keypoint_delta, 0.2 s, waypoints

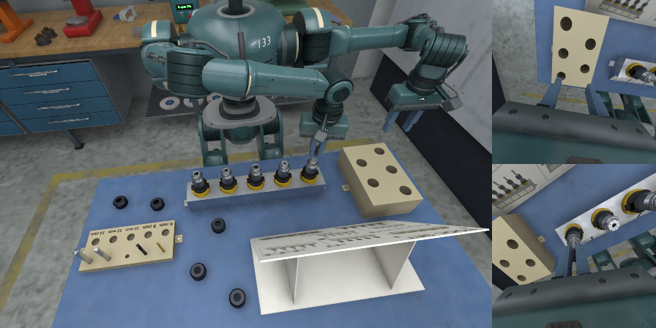R 181 506 462, 0 100 0, -99 0 13, 9. L 398 453 502, 0 100 0, -100 0 -6, 46. Base. Camera 690, -2 77 64, 100 3 0

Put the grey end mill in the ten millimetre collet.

R500505500491500501509500499 L500500500 B500500500
